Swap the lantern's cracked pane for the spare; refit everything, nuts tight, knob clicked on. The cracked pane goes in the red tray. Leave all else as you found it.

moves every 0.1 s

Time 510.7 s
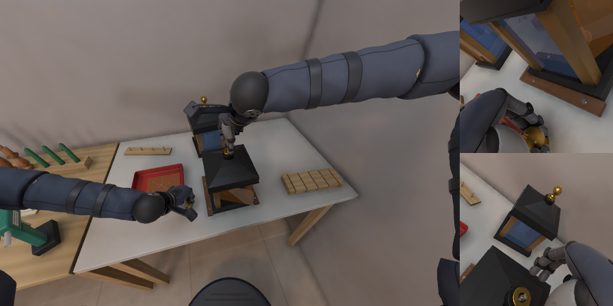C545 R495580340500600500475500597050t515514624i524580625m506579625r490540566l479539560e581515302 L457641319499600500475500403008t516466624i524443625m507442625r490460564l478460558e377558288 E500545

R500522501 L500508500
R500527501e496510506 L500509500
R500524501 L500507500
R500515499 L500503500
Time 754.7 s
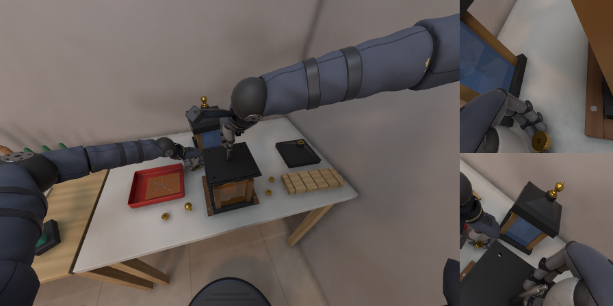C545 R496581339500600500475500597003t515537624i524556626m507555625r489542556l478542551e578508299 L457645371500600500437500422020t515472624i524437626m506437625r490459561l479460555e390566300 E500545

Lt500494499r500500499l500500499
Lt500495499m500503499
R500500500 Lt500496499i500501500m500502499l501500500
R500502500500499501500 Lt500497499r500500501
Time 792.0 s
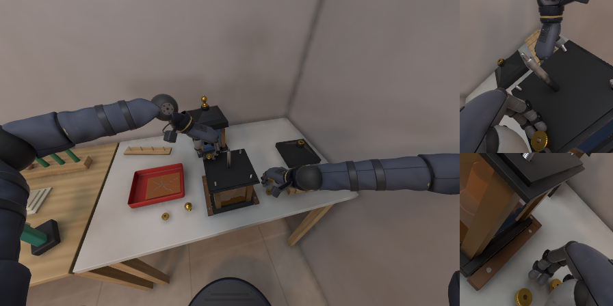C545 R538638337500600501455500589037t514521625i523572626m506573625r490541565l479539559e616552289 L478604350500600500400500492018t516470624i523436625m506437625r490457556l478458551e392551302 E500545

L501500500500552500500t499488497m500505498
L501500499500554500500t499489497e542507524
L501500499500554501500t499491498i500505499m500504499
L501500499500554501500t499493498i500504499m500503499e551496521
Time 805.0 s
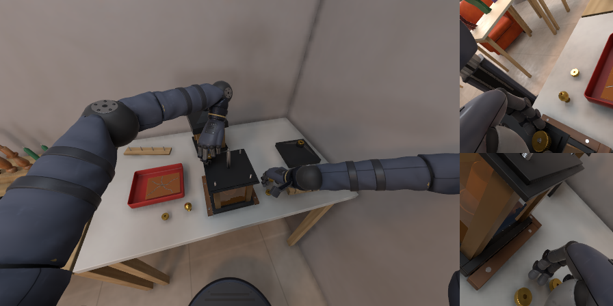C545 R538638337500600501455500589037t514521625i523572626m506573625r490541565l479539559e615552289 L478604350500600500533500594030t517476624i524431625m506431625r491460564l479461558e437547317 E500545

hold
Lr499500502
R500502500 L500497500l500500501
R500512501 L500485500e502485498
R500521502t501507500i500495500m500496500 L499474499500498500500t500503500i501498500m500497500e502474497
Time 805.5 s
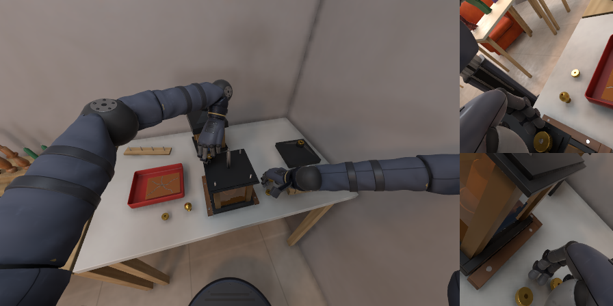C545 R538640337500600501455500589037t514521625i523572626m506573625r490541565l479539559e615554289 L478601350501600500533500594032t515477624i523430625m506430625r490460566l479461560e437544317 E500545

R500516501t501508500i500494500m500495500 L496477496500491500500e492477496
R500506500t500507500i500494500m500495500 L491487491500483500500e478487496
Rt500505500i500495500m500495500 L484497487500473500500e462494494
Rt500502499i500499500m500499500 L480503484500465500500e450497490
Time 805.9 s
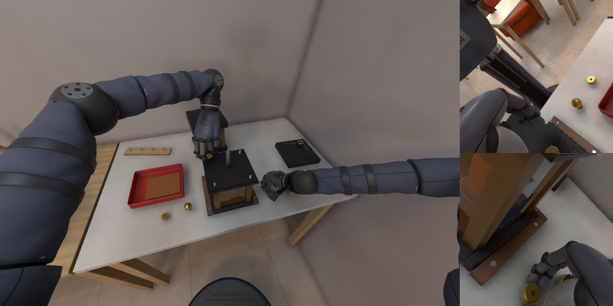C545 R537645338500600500455500589024t515527625i523566626m506567625r490541565l479539559e614556290 L474595347500600501510499600037t515479624i524428625m506427625r490460566l478461560e428537315 E500545

Rt501513496i500494498m500495498r500500499l500500499 L478506482499461499500e444498486
Rt502523492i499489496m500491496r500500497l500500497 L479506481499460499500
Rt503525491i498487496m499489496 L479505481499460500500
Rr500500497 L480504481500461500500e445498471
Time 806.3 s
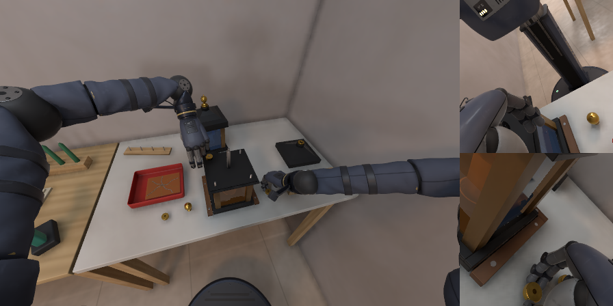C545 R538645337500600500455500589017t515532624i524564625m506564624r490541563l479539557e614556290 L465597339500600500454500589037t515479624i524428625m506427625r490460566l478461560e405537307 E500545

Rt503522492r500500497l501501498 L479504481500461499500e447496466
Rt503521492m500491496l501501498 L479505481500461499500e449498462
Rt503520493r500500497l501501498 L480508481499461499500e453500459
Rt502518494i499489496m501492497l500500498 L480510481499462499500e458501457
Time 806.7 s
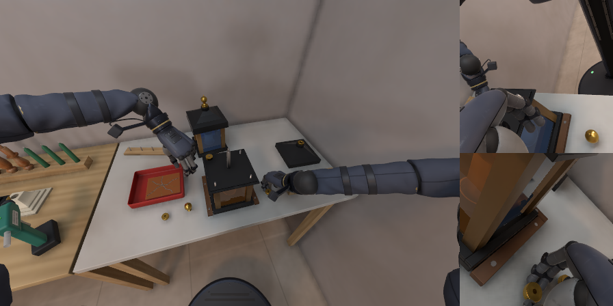C545 R538645338500600501455500589017t515532624i523565625m505564624r490541560l479540555e614557290 L457600331500600500413500549037t515479624i524428625m506427625r490460566l478461560e383536292 E500545

Rt502517494m500493497r500501497l500500498 L480513482500462500500
Rt502516495i499490497m500494498l500500498 L480516482500462500500
Rr500501498l500501498 L481521482500463500500e468519455
Rr500501498 L481526483500464500500e472527456
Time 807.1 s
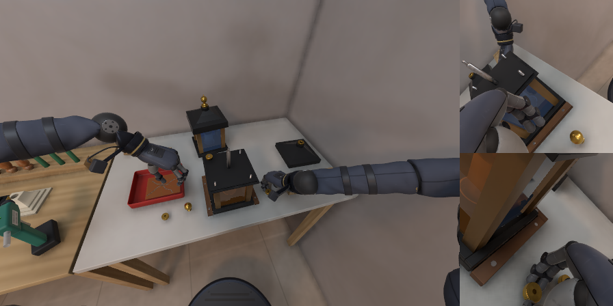C545 R538645338500600501455500589018t515532624i524564625m506564624r490542557l478541552e614556290 L448607323500600500400500495037t515479624i524428625m506427625r490460566l478461560e368540273 E500545

Rl500501499 L482535483500464500500e477530458
Rt502516495i498491497r500501499 L483542483500465500500e483529463
L484545485500468500500e488525470
L485545486500470500500
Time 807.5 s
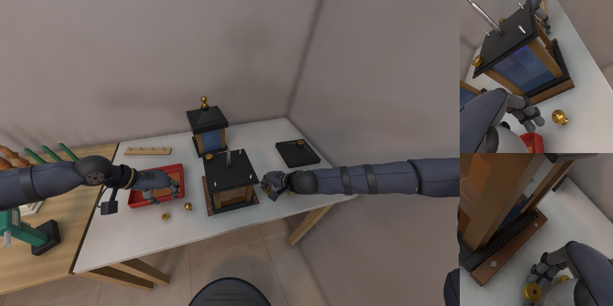C545 R538645338500600501455500589018t515531624i524564625m506564624r490543556l478542551e614556290 L441624316500600500415500448037t515479624i524428625m506427625r490460566l478461560e361552257 E500545

L486541488500473500500
Rt502518494i499490497m500493497 L488534490500477500500
Ri499489497 L492522493501485500500
L497509497
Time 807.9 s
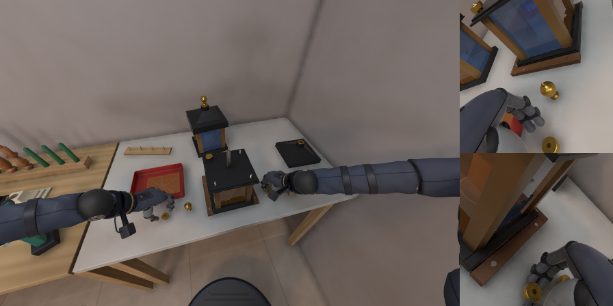C545 R538644338500600501455500589018t515532624i524564625m506564624r490543556l478542551e614556290 L436638312501600500436500423037t515479624i524428625m506427625r490460566l478461560e360557252 E500545

hold
Ri498490497
Rt502516495 L500500501
R500493500i498491497m500494498 L500508501500500501500
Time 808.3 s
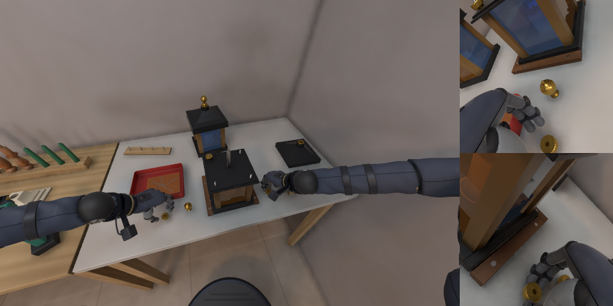C545 R538645338500600501455500589018t515531624i524564625m506564624r490543556l478542551e614556290 L436638312501600500437501422037t515479624i524428625m506427625r490460566l478461560e360557252 E500545

R500483499 L500519501t500499500m500501500
R500472500499499500500 L500519501499500501500t500495500i500509500m500504500
R499464500499498500500
R499455499500496500500e507477489 Li500504500m500504500
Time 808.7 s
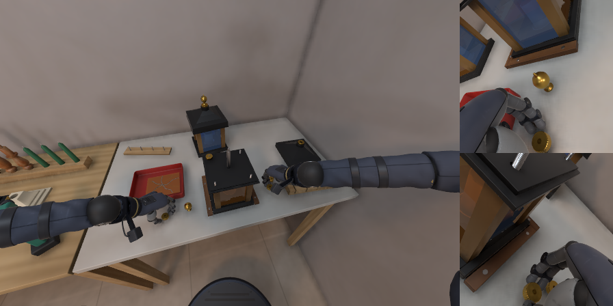C545 R538636338500600500454500589018t515531624i524564625m506564625r490543556l478542551e616550288 L436644312499600499437499423031t515477624i524432625m506430625r490460566l478461560e361558256 E500545

R499448498500494500500e509476485 Lt499497500i499503500m500504500
R498445499500493500500 L500500499t499497500m500504500
R498446499500492500500 Lm500504500
R496454499500488500500 Lt500496500
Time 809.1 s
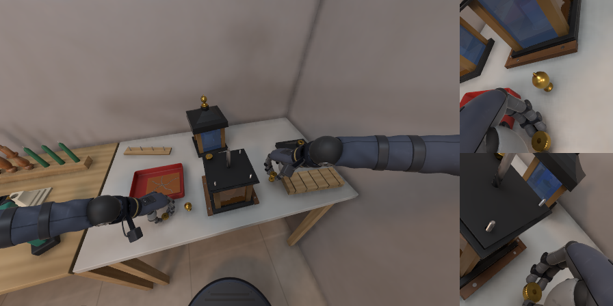C545 R537612337500600501445500583018t515531624i524564625m506564625r490543556l478542551e619539282 L436645312499600500437499423022t515473624i523436625m506435625r490460566l478461560e361558256 E500545

R495464499499482500500 Lt501490497i499505498m500504498r500499499l500500499
R494473498499477500500 Lt502478493i499511497m500509496r500500497l501500497
R493479498500473500500 Lt503477492i499512496m500510496
R493485497500470500500 Lt503476491i498514495m500511495r500500497l501499497
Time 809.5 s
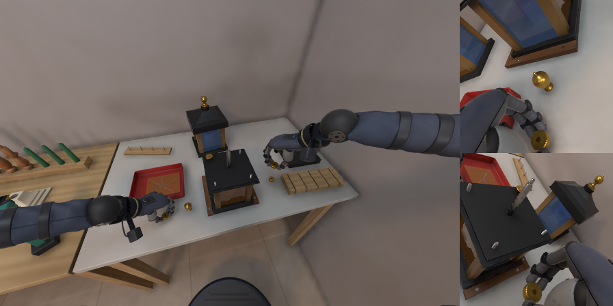C545 R534599336500600500422500562018t515531624i524564625m506564625r490543556l478542551e620535279 L436645312499600500437499422017t515469623i524437625m506437624r490460563l479461557e361558256 E500545

R492489496500467500500e495504509 Lr500500497l501499497
R491492496500465501500 Lt503479493i497512496m499510496
R491494497500464501500 Lt503481494i498511497m499508497r500500497l500500498
R491498497499463500500 Lt502484495i499510497m499507497r500499497l500500498
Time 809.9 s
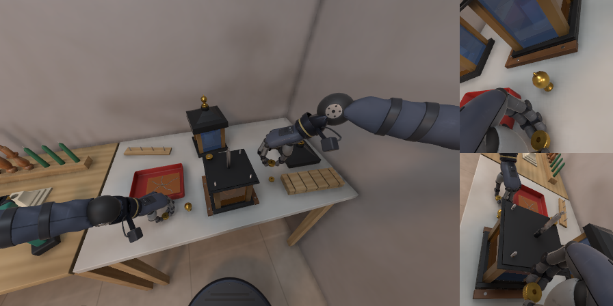C545 R531595335500600500403500524018t515531624i524564625m506564625r490543556l478542551e617538285 L436645312499600500437499422017t515470624i523437625m506437624r490460561l479460555e361559256 E500545

R490499496500462500500e480507525 Lt502486496i499509497m500505498l500500498
R490500496500461500500 Lt502488496i499508497r500499498l500499498
R490499496500461500500 Lt502489497i498507498m500504499r500499498
R490500496500461500500 Lt502490497i499506498m500503499l500499499
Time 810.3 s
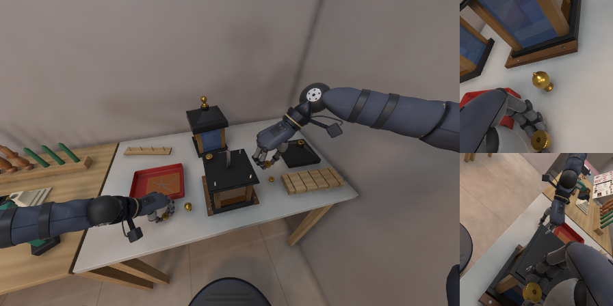C545 R527595333500600500405500468018t515531624i524564625m506564625r490543556l478542551e608542295 L436645312499600500437499423018t515470624i524437625m506437624r490459558l478459552e361558256 E500545

R490500496500461500500e468502526 Lt502488497i499507498m500504499r500499499l500499499
R490500496500461500500e466498524 Lt502486496i499508497m500505498r500499499
R490500496501461500500 Li498509497m500506497
R490500496501461500500 Lt502485495r499499499
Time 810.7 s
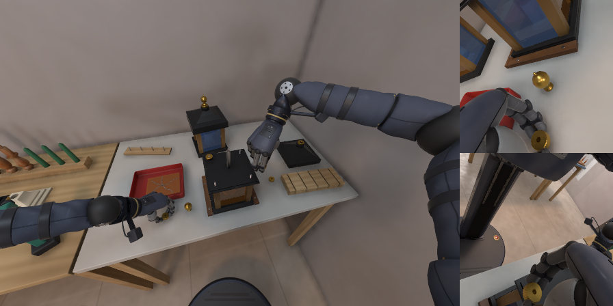C545 R522595331499600500444500417018t515531624i524564625m506564625r490543556l478542551e594543305 L436645312499600500437499422018t515470624i524437625m506437624r490458556l478458551e361559256 E500545

R490500496500461499500e464495517 Lt502482495i498512497m500508497
R490499496500461499500e463492515 Lt502480493m500509497
R490499496500462499500e466495512 Li498513496
R490499496500462500500e468496510 Lt502482494i498511496m500508497
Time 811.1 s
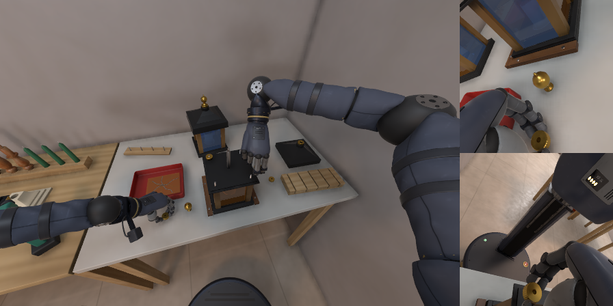C545 R518595330500600500498500400018t515531624i524564625m506564625r490543556l478542551e579541312 L436645312499600500437499423017t515470624i524438625m506438624r489457556l478458551e361558256 E500545

R490499496500462500500e467483506 Lt502485496i498509497m500506498
R492499497501466500500e471479503 Lt502487497i499508498m500505499
R493499497501472500500e476479500 Lt502489497i499507498m500504499
R496500498500482500500e485485499 Lt502491498i499506498m500503499
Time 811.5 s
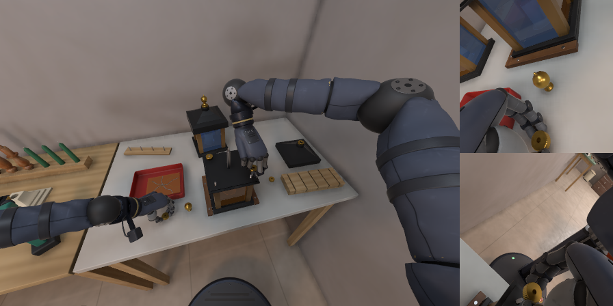C545 R515595329500600500542500409018t515531624i524564625m506564625r490543556l478542551e567534314 L436645312499600500437499423018t515470624i524438625m506437625r489457556l478458551e361559256 E500545

Lt501493498i499505498m500502499
Lt501495499i499504499m500501499
Lt501495499r500500501l501500501
Lt501492498i499506498m500503499
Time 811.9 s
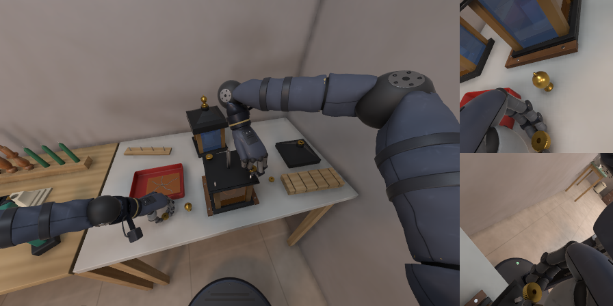C545 R514595328500600500552500414018t515531624i524564625m506564625r490543556l478542551e566533313 L436645312499600500437499423019t515472624i524437625m506437625r489457556l478458551e361558256 E500545

Lt502489497i499507498m500504499
R500501500 Lt502488497
R499507500 Lt502487497i498507498m500504499r500499499l500500499
R499512501500500499500
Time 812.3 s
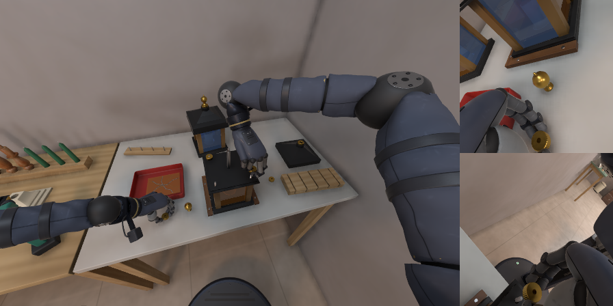C545 R514596328500600500552500414018t515531624i524564625m506564625r490543556l478542551e566533314 L436645312499600500437499423018t515471624i524438625m506437625r490457557l478458552e361559256 E500545

R499513501 Lt502489497
R500510501 Lt502490497i499507498
R500508500 Lt501491498i499506498m500503499
R500506500 Lt501492498m500502499
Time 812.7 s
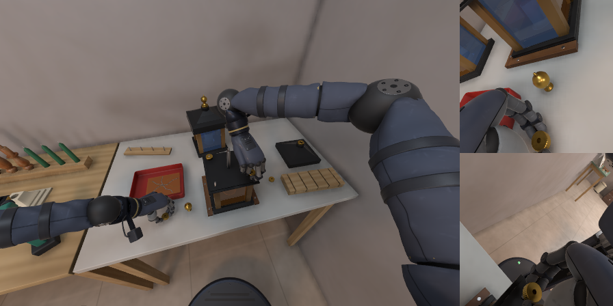C545 R514601329501600500552500414018t515531624i524564625m506564625r490543556l478542551e565536314 L436645312499600500437499423018t515471624i523437625m506437625r490457556l478458551e361558256 E500545

Ri498490497m500493497
Lt501491498
Lt501489497i499507498m500503499
Lt501488497i499508498m500504499
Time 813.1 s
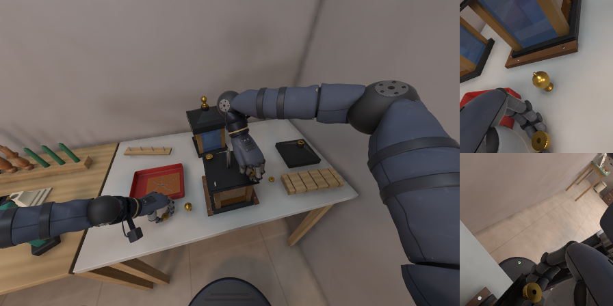C545 R514601329501600500552500414018t515531624i523564625m506564624r490543556l478542551e565537315 L436645312499600500437499422019t515471624i523438625m506437625r490457556l478458551e361559256 E500545

hold
hold
Lt502490497i499506498
R501501499 Lt502492498i499505498m500502499
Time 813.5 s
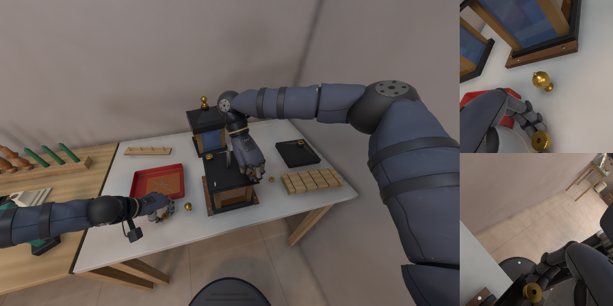C545 R514601329501600500552500414018t515531624i523564625m506564624r490543556l478542551e565537315 L436645312499600500437499423018t515471624i524438625m506437625r490457556l478458551e361558256 E500545

R501504498 Lt501493498
R501506498e500500500
R501504499 Lt501489497i499507498m500504498
Lt502484496i499509498m500506498
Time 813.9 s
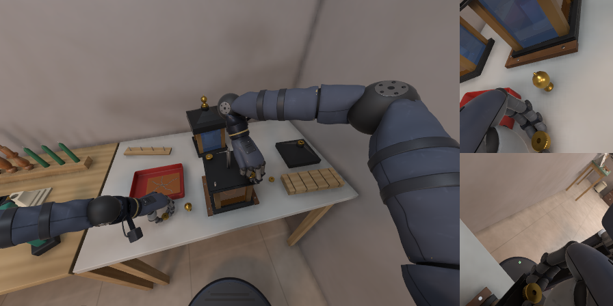C545 R514603328501600500552500414018t515531624i523563625m506563624r490543556l478542551e565537314 L436645312499600499437499423019t515471624i524438625m506438625r490457556l478458551e361558256 E500545

Lt502481494i498511497m500507497
hold
R500500499500506500500 Lt502485496i498509497m500505498
R500500499500526500500 Lt502488497i499507498m500504499
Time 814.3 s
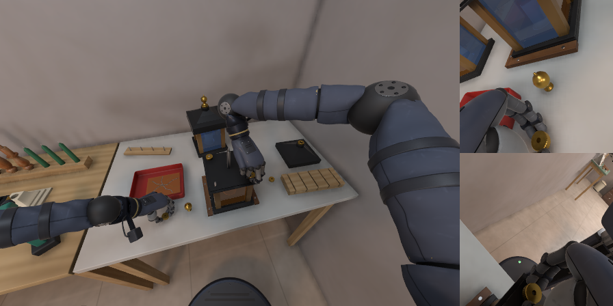C545 R514603328501600500549500413018t515530624i523563625m506563624r490543556l478542551e565537314 L436645312499600500437499423018t515470624i523438625m506438625r490457556l478458551e361558256 E500545

R501500499500544501500e525502496 Lt502490497m500503499
R501499499500552501500 Lt501491498i499506498m500502499
R500499499500553500500e537498489 Lt501493498i499505498
R500499499500553500500
